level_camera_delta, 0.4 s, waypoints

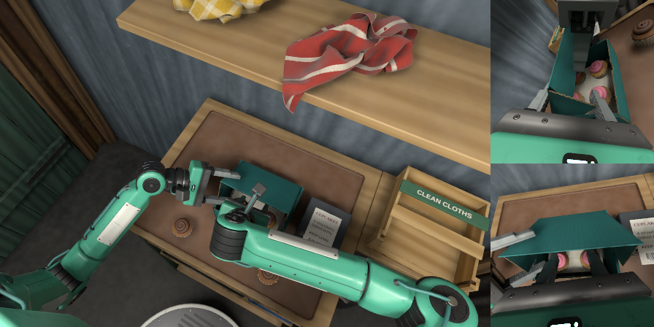R 32 757 285, 25 76 60, 92 0 -39, 52. L -27 770 337, 93 38 3, -29 76 -58, 70. Base. Camera 901, 1 88 47, 100 -1 0

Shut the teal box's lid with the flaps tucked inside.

R488496477501500500500 L500500500500500501497 B500500500
